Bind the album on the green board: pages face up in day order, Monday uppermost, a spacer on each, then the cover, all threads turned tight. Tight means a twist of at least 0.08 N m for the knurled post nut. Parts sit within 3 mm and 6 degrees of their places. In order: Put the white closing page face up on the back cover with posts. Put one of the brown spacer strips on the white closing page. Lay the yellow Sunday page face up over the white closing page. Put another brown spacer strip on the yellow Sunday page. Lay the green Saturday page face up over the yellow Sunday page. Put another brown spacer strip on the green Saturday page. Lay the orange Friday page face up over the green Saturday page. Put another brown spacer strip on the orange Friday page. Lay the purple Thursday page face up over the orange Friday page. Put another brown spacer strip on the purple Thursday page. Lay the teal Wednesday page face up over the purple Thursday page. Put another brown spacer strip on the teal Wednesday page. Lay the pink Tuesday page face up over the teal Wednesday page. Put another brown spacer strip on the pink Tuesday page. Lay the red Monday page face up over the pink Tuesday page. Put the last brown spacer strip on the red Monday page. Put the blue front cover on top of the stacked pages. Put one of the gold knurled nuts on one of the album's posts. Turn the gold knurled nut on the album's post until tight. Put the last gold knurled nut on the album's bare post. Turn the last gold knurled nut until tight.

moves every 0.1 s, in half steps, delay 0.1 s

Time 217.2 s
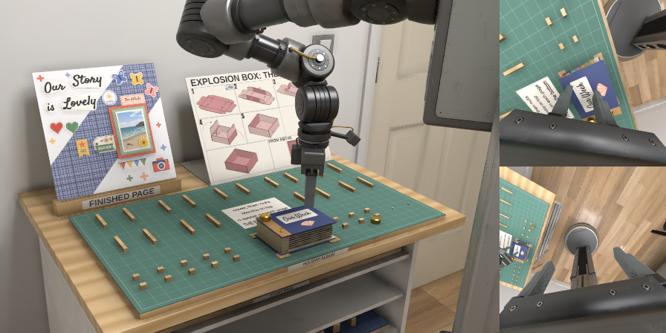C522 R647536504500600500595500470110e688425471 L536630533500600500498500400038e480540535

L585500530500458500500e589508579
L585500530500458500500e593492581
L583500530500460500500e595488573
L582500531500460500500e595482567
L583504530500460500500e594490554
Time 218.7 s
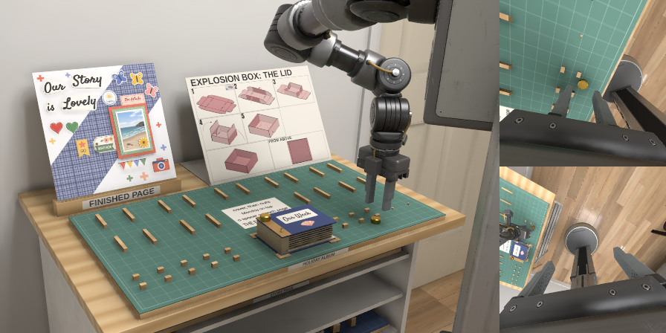C522 R647536504500600500595500470110e688425472 L574638546500600500562500421038e520544559

L500520500
L500534500
L500542500
L500538500
L501526498
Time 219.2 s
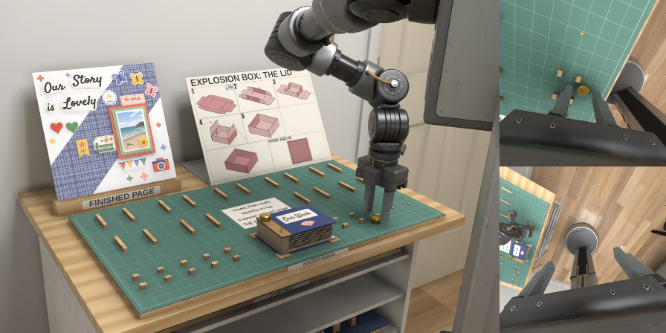C522 R647536504500600500595500470110e688425472 L574646546500600500562500421038e521549557

L500512500
L501504498
hold
L500500500500498500474
hold
hold
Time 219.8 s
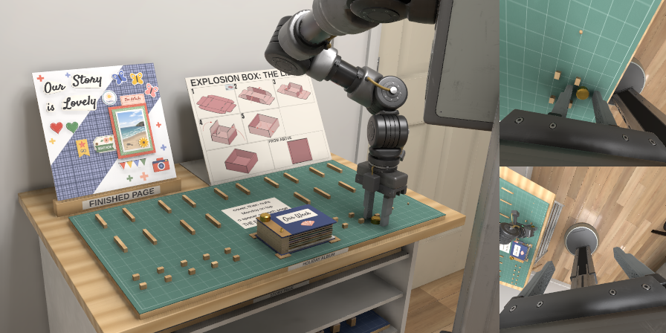C522 R647536504500600500595500470110e688425472 L574648546500600500562500422027e521550557

hold
hold
hold
L500486500
L501470498
L495446496501490498500
